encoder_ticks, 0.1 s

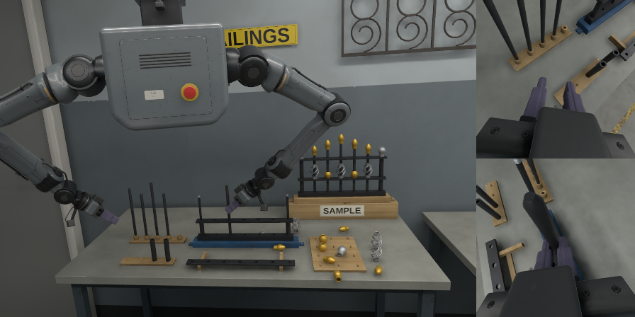R joints 23 64 -92 109 6 -4 36, 290 -171 922, 36 65 -67, 87 -49 0, 11. L joints -17 73 -42 107 -12 10 28, 276 288 937, 32 -64 -70, -89 -45 0, 29. Torso joints 638. Base. Camera -1088 -66 1468, 97 -11 -24, -12 -99 -6
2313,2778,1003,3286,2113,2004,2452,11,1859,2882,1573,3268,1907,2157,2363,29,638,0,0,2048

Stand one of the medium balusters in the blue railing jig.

2313,2778,1003,3286,2112,2003,2452,36,1859,2882,1573,3268,1907,2157,2363,29,638,0,0,2048
